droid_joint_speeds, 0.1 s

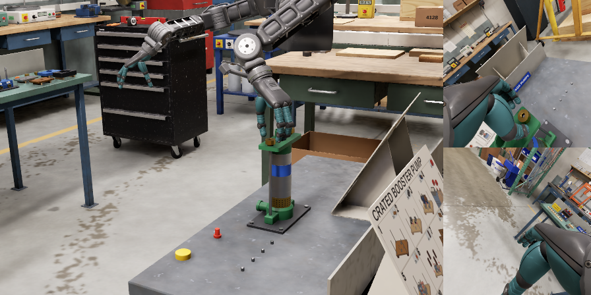R joints 68 44 -80 99 -138 66 -119, 612 -174 207, 0 0 -100, 100 0 0, 96, tips 15 -12 123, 21 106 124, 4 106 125, -13 107 122. L joints 44 123 -77 114 -111 77 -50, 176 712 249, 0 1 -100, 59 -81 0, 44, tips 17 -19 124, 23 -79 125, 6 -77 125, -10 -40 64. Torso joints 387. Base. Camera 336 2137 663, -2 -95 -30, -100 3 -2

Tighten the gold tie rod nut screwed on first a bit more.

[0.00, 0.00, 0.00, 0.01, 0.00, 0.00, 0.00, 0.00, 0.000, 0.000, 0.000, 0.000, 0.000, 0.000, 0.000, 0.000, 0.000, 0.000, 0.000, 0.000, 0.04, 0.06, 0.15, 0.03, 0.24, 0.36, 0.25, 0.61, 0.000, 0.000, 0.000, 0.000, 0.000, 0.000, 0.001, 0.013, -0.004, 0.000, 0.000, 0.000, 0.000, 0.000, 0.000, 0.00]
